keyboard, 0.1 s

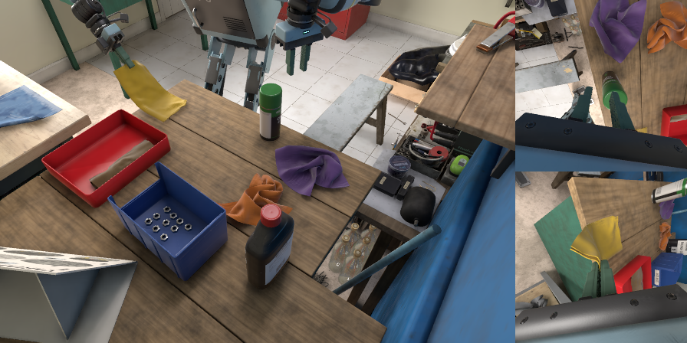R -441 636 1043, 55 73 -41, 58 -69 -44, 3. L 97 496 794, 0 100 -1, -88 -1 -48, 30. Base. Camera 750, -1 75 66, 100 1 0

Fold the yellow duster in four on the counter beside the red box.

R> w1 x3
